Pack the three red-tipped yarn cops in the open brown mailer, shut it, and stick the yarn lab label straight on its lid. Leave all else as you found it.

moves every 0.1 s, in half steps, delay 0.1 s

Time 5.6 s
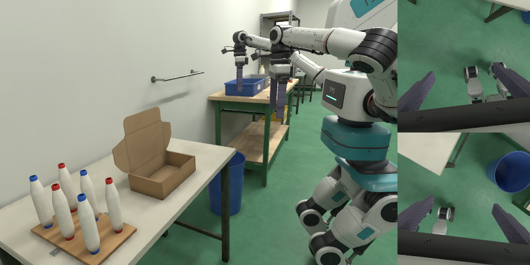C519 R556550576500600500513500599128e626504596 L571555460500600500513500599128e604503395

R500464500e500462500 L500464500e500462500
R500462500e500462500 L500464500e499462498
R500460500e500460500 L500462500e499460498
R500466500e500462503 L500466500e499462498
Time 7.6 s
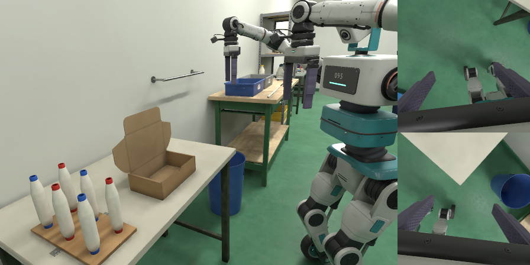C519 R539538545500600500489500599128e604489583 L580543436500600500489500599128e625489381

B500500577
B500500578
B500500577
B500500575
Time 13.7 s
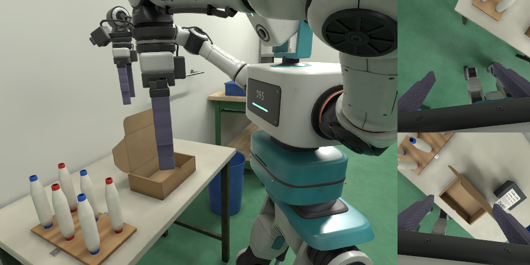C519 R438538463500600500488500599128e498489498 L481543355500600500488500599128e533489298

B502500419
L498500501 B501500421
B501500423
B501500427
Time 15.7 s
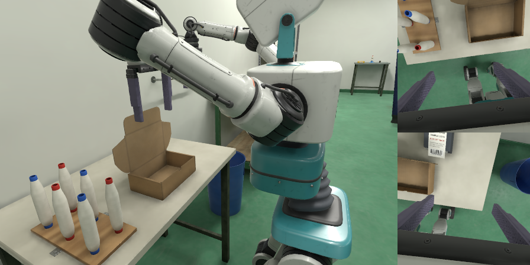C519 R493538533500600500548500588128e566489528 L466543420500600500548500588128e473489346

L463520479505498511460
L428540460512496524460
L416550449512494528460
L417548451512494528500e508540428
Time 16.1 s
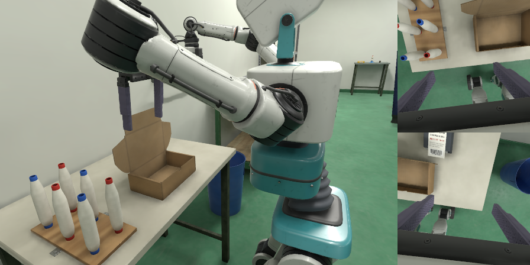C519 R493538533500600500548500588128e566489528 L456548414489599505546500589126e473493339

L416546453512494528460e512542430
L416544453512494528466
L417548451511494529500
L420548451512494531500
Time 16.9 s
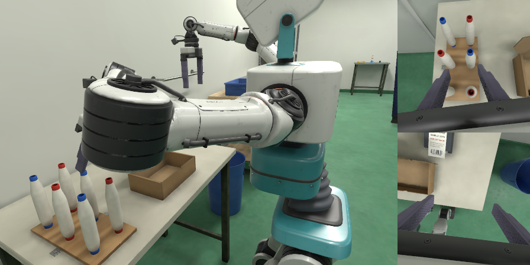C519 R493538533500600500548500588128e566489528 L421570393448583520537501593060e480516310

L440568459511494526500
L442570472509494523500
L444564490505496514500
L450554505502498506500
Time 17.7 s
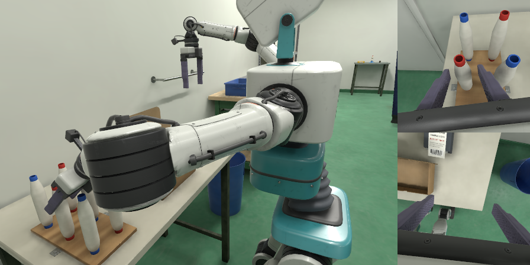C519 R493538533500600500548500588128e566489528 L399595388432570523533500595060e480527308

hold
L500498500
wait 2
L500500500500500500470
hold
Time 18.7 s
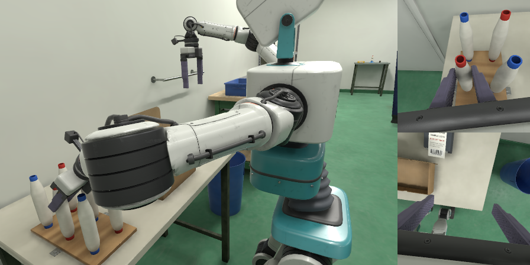C519 R493538533500600500548500588128e566489528 L399595388432570523533500595033e480527309

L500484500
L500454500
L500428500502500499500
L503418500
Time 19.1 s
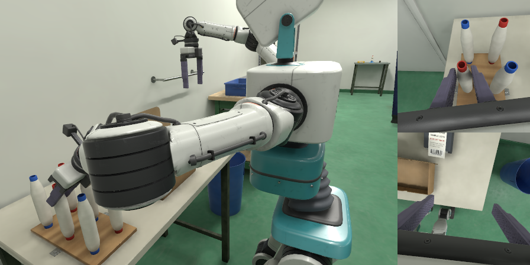C519 R493538533500600500548500588128e566489528 L399588388432570523533500595033e480526308

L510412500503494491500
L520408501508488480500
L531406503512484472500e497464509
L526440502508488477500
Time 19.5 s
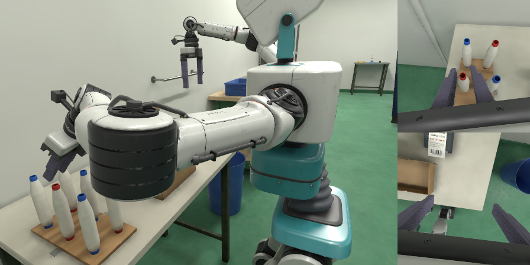C519 R493538533500600500548500588128e566489528 L402569388438575523527493596030e482523307

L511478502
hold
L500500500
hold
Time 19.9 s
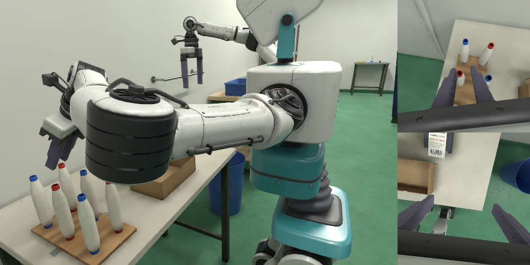C519 R493538533500600500548500588128e566489528 L404563388443579523522488597030e481519309

L500500500
hold
L500508497498502501530
L504528492497504507500
L508546487495508513500
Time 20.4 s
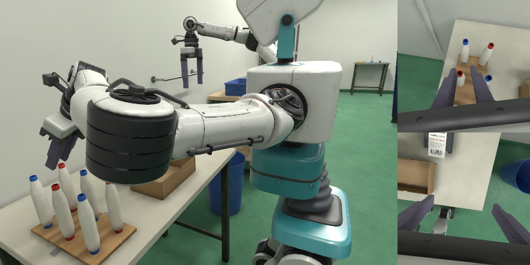C519 R493538533500600500548500588128e566489528 L404564388443579523523489597030e481519308

L510554486494508516500
L511556488495508513500
L509556491496506512500
L504554495496506512500
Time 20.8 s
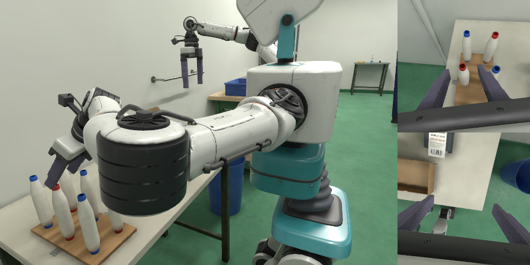C519 R493538533500600500548500588128e566489528 L406575385436574523529496596060e485525304

L497552500
L488550504498502504500
L474546508498502504500
L465542512
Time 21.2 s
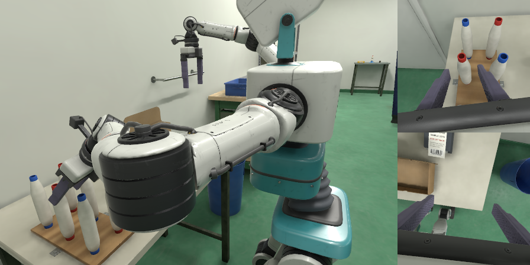C519 R493538533500600500548500588128e566489528 L406586385433570523532500595060e486528303

L465538512
L471530511
hold
L497502502
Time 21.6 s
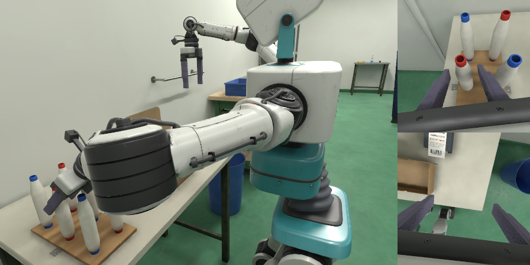C519 R493538533500600500548500588128e566489528 L399595387432570523533500594060e480527308

hold
hold
L500500500500500500470
hold
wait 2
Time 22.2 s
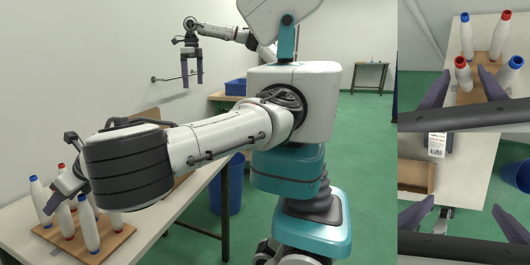C519 R493538533500600500548500588128e566489528 L398595387432570523533500595060e480527309

hold
hold
L500494500
L500480500
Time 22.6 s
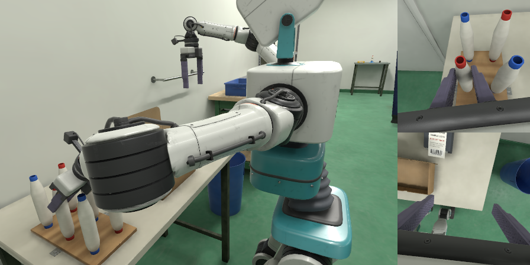C519 R493538533500600500548500588128e566489528 L398595387432569523533500595032e480527309

L500462500
L500452500
L500456500
L500474500
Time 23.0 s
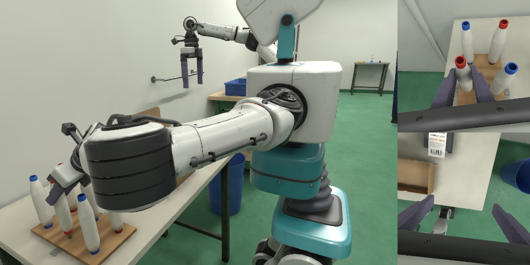C519 R493538533500600500548500588128e566489528 L398588387432570523533500594032e481526308

hold
hold
L500470500
L504438499502498496500
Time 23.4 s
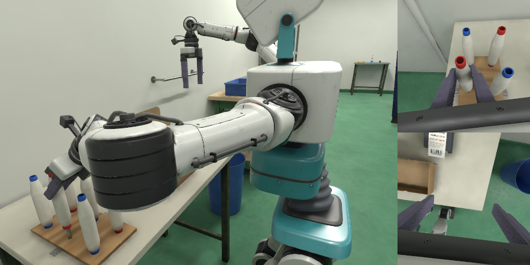C519 R493538533500600500548500588128e566489528 L398585387432570523533500595032e481526307

L519416499507490485500
L536410499511480473500e499466506
L553418507515474463500e491460516
L563432517519470457500e487458524
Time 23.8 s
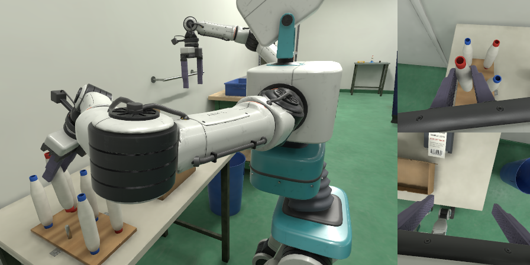C519 R493538533500600500548500588128e566489528 L402569387438575522525493596032e482522307

L562456540522470455500
L559476564525470456500
L555500586526472457500
L550518599527474462500
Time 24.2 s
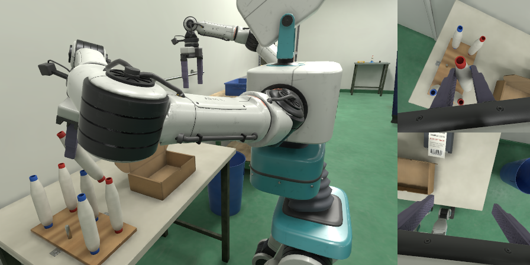C519 R493538533500600500548500588128e566489527 L415558395460588525498472596032e478514314

L545530603525476466500e469486551
L544536601525478466500e473490548
L543542597524480468500
L544548594524480468500
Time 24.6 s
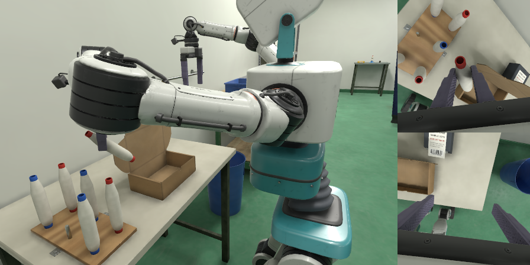C519 R493538533500600500548500588128e566489528 L426564417479591536471459587032e471510325

L541552593524480468500
L539556590524482471500
L539558587522482472500
L538558586522482472500e480528538
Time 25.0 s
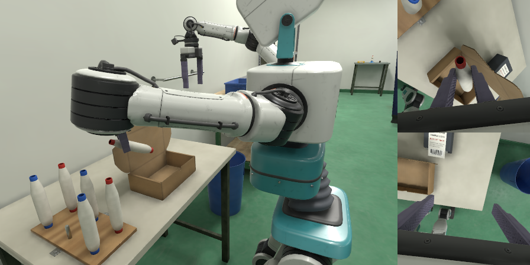C519 R493538533500600500548500588128e566489528 L435575438494587549449455573032e465515334

L536560587522482472500
L535562585521482471500
L537562584521482471500
L532556578521482473500
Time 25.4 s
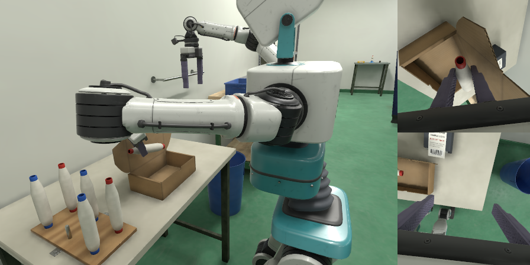C519 R493538533500600500548500588128e566489528 L443588457505578562430459558032e461522344

L519536548514488485500
hold
L500500500
hold
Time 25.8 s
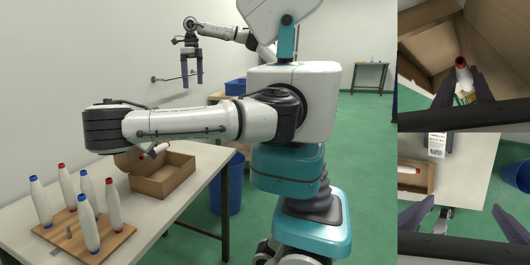C519 R493538533500600500548500588128e566489528 L447596468508571570420463547032e459530350

L500506500
L500542500
L500580500502500499500e498536514
L499598498e500552514
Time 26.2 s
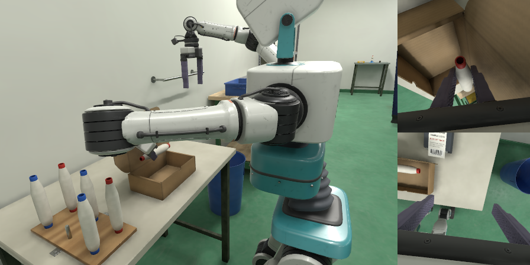C519 R493538533500600500548500588128e566489528 L447600468508571570420462547032e459531350

L497594500e502554513
L500574500
L500552500
L496522501
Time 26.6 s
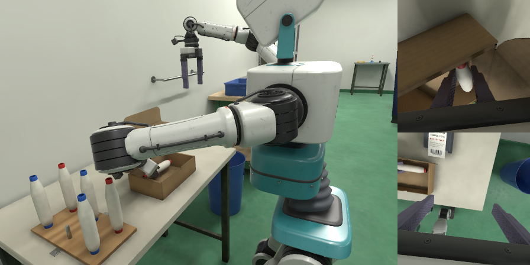C519 R493538533500600500548500588128e566490528 L448619468509571570420463547032e459542353

hold
hold
L500500500
L500500500500500500512
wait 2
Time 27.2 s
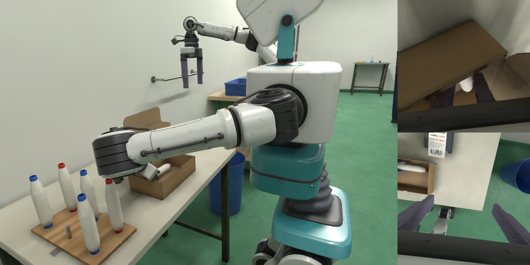C519 R493538533500600500548500588128e566489527 L447622468508571570420463547032e459544354

hold
L503500493
L499474474
L493442451498500501500
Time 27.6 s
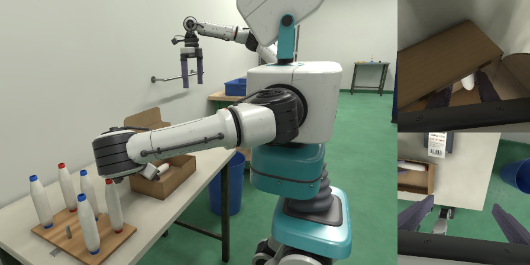C519 R493538533500600500548500588128e566489528 L447622467508570570420463547043e459544354

L489424439
L489422439495502503500
L483418444491502509500
L478414447486502512500
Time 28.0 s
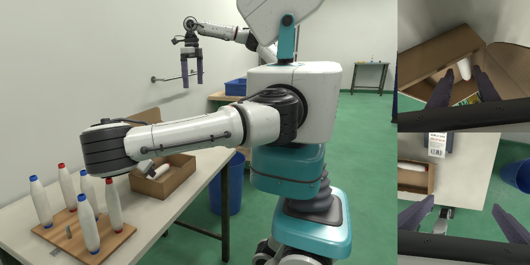C519 R493538533500600500548500588128e566490527 L445607455507572569421462548044e461535341

L473414448483504514500e514440468
L472414449483504517500e514442475
L467414450481504518500
L465414449478504520500
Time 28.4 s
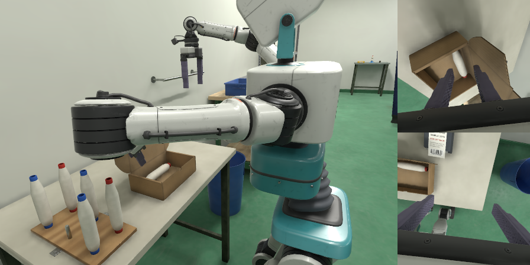C519 R493538533500600500548500588128e566489528 L440588444500579561426459553044e464523333

L457418449473504524500
L449426448468504527500
L444450454461506532500
L438476463455508534500e498448550
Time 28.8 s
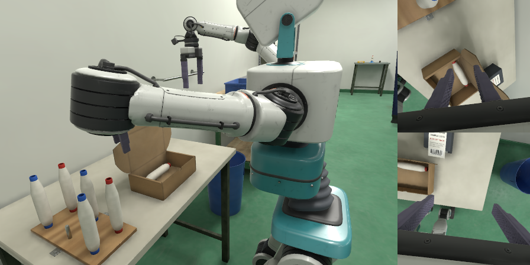C519 R493538533500600500548500588128e566489528 L431571432487589545435458564044e467512332

L435500473454508535500
L436514479454508535500
L437528483454508532500
L438538487454508532500
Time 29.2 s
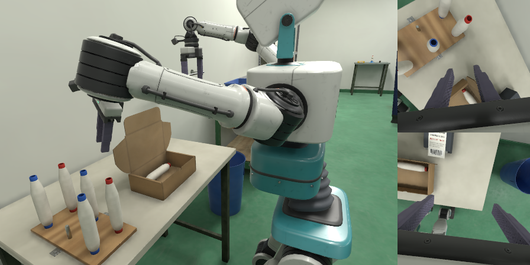C519 R493538533500600500548500588128e566489528 L417569425465593515449468580044e465504345

L438544492452508533500
L438546495455508534500
L434552493458508531500
L429558489462508526500e488550570
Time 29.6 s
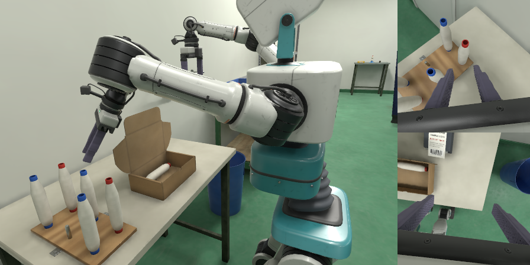C519 R493538533500600500548500588128e566489528 L403577423444582487460487591044e463504363

L436558486475506517500e486556544
L447556483491502509500
L455548485e490544502
L464540486500502500500e489546495
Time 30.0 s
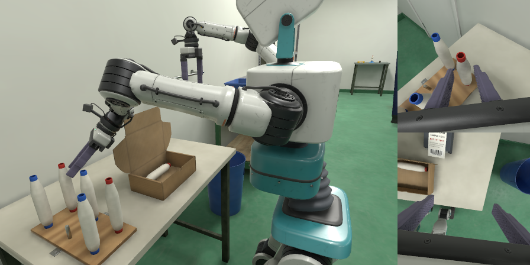C519 R493538533500600500548500588128e566489528 L389589420433570474464500593044e461514373

L479524490
hold
L500500500
hold
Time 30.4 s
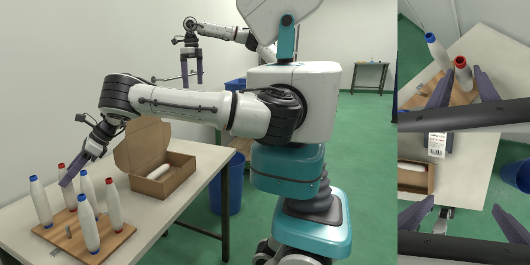C519 R493538533500600500548500588128e566489528 L384595418433570474465500594044e459520372

hold
L500500500
L500500500500500500486
hold
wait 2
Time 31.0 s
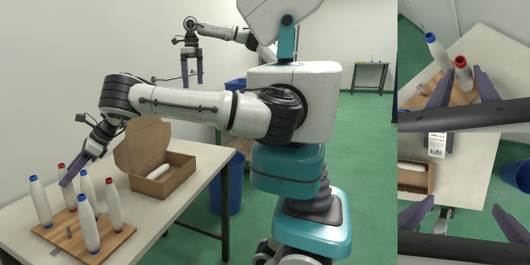C519 R493538533500600500548500588128e566489528 L384595418433570475465500594044e459520372

hold
hold
L500486500
L500462500
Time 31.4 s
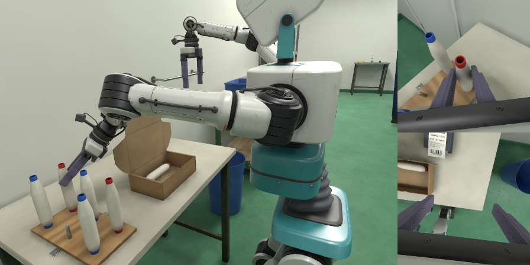C519 R493538533500600500548500588128e566489528 L384595418433570475465500594032e459520372

L500442500
L501438502
L504430502502500499500
L512416504505500494500
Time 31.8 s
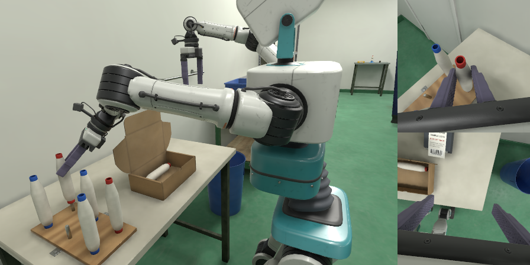C519 R493538533500600500548500588128e566489528 L384584418433570475465500594032e460515370

L525406507510502486500
L538404513514504478500
L549408517519506472500
L558410520524504468500
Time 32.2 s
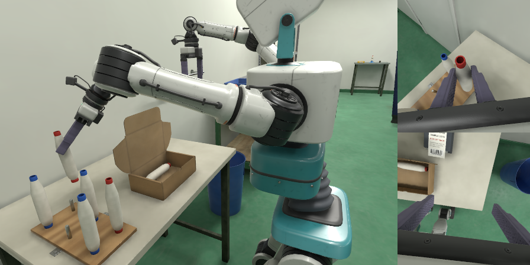C519 R493538533500600500548500588128e566489528 L390565420440578481466497594032e463505365

L568416524526502464500
L579424526527502459500
L588446531532498455500
L597472537533492453500
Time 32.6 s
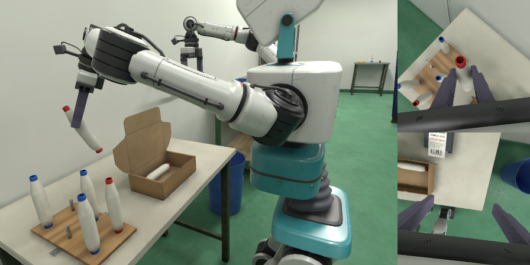C519 R493538533500600500548500588128e566489528 L404547425463593500467487593032e465499361

L596508543531488454500
L590542549529484458500
L582568550525480463500e487540470
L570580548522480468500
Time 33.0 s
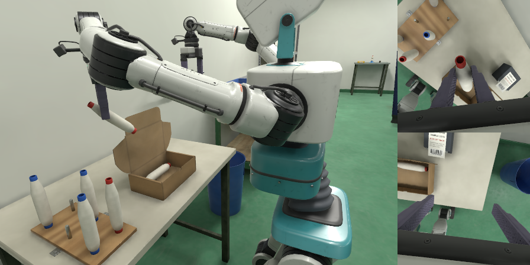C519 R493538533500600500548500588128e566489528 L425547434494597522454478586032e464503357

L564586546521480471500
L561588545519478472500
L555588544519478472500
L555588544519478472500
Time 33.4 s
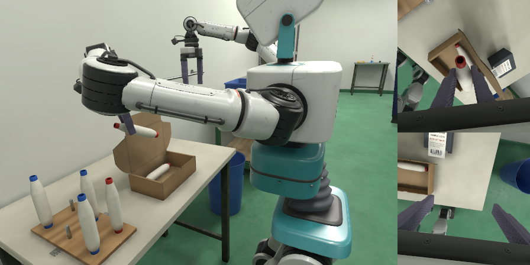C519 R493538533500600500548500588128e566489528 L439564445510592537436477574032e461513351

L554590543518478473500e494552485
L553588544516478474500e496550488
L550588543518478473500e497554492
L549588542518478473500e497560495
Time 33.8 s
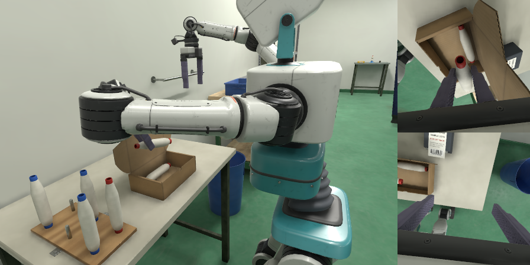C519 R493538533500600500548500588128e566489528 L451583455521583551421483559032e460524348

L537568533513484481500
L518532515506492491500
hold
hold
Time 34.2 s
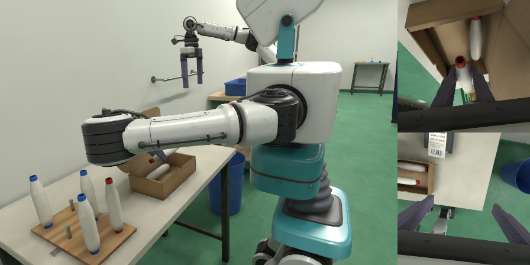C519 R493538533500600500548500588128e566490527 L459597461525575562413490548032e459534348

hold
L500538500
L500574500
L502590499
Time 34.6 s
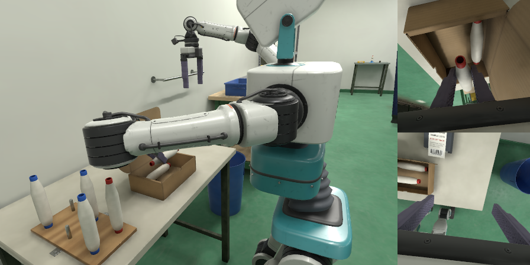C519 R493538533500600500548500588128e566490527 L459603461525575561413490548032e459535348

L498586501
L500574500
L497558502
L486534508
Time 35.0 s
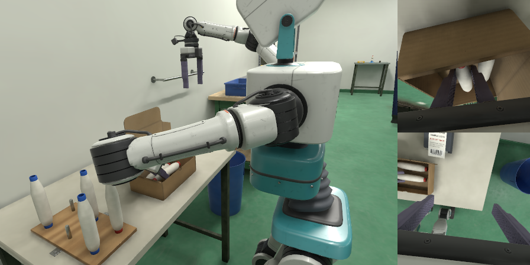C519 R493538533500600500548500588128e566490527 L458620461525575561413490548032e460545351

L478514513
L482502510
L494502502
L500500500501500502500
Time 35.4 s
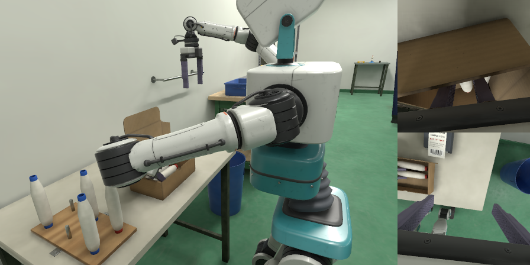C519 R493538533500600500548500588128e566490527 L455623463525575561413490548032e460549354

hold
hold
L500500500500500500512
hold
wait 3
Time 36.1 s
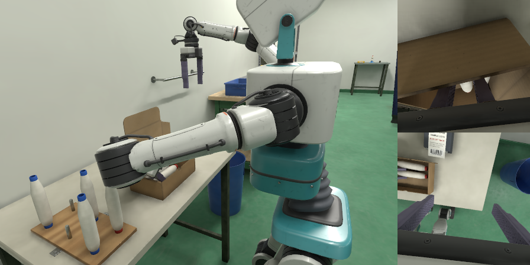C519 R493538533500600500548500588128e566490527 L455623463525574562413489548032e460549354

hold
L498494497
L490468478
L482438457e499460457
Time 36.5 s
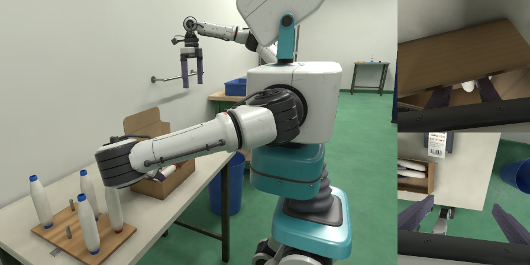C519 R493538533500600500548500588128e566490527 L455623463525574562413489548044e460548353

L478422444497502502500
L482422442492504506500
L490430441478506518500
L498440441465510530500
